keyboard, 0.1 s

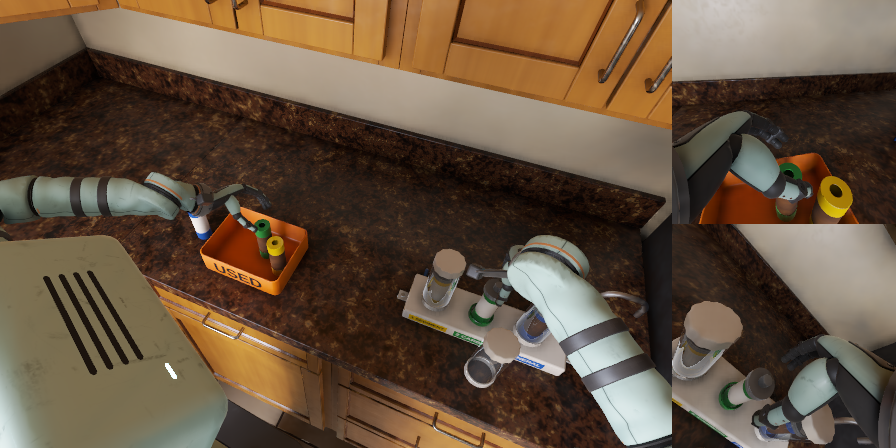R 300 591 363, 0 100 0, 44 0 90, 67, tips 13 0 105, 18 80 105, 3 79 105. L -159 636 555, 68 70 -20, -27 -1 -96, 56, tips 12 -4 104, 17 -73 105, 3 -74 105. Base. Camera 777, 1 77 64, 100 -1 0

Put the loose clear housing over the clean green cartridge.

R> a3 s19 q1 L> x1
